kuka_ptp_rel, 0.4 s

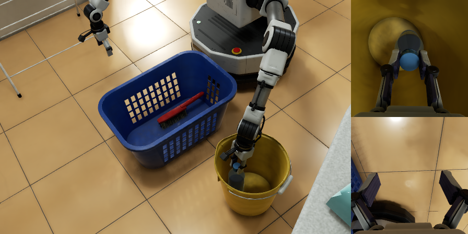R joints 119 0 67 0 -51 0, 679 -248 295, 0 0 -100, 0 -100 0, 96. L joints 117 47 71 -20 -31 -31, 567 617 189, 21 -1 -98, -4 -100 0, 30. Torso joints 21. Camera 1088 1188 1467, -29 -57 -77, -82 56 -11

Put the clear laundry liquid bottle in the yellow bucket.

L: PTP_REL {A1 -0.28, A2 -0.10, A3 -0.31, A4 0.52, A5 -0.08, A6 -0.41}
L: GRIP(58.2)
